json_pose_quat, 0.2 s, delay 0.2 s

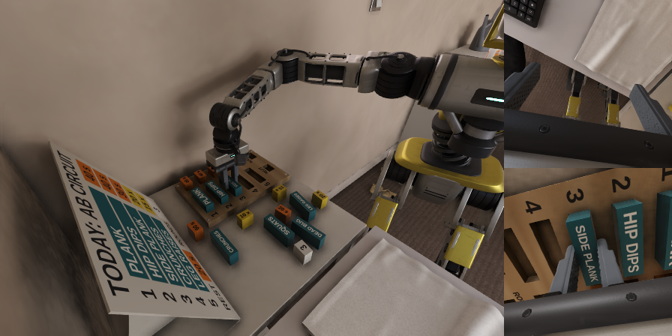R 369 -535 46, 0 0 -100, 96 -29 0, 23. L 472 133 308, 0 0 -100, 0 -100 0, 110. Base. Camera 801 -174 521, -67 -44 -60, -55 84 0
{"right": {"position": [0.369, -0.535, 0.046], "rotation": [0.001, -0.803, -0.596, -0.001], "gripper": 0.023}, "left": {"position": [0.472, 0.133, 0.308], "rotation": [0.000, -1.000, 0.000, -0.001], "gripper": 0.110}, "base": [0.000, 0.000, 0.000]}

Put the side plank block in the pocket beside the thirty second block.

{"right": {"position": [0.369, -0.535, 0.041], "gripper": 0.000}}
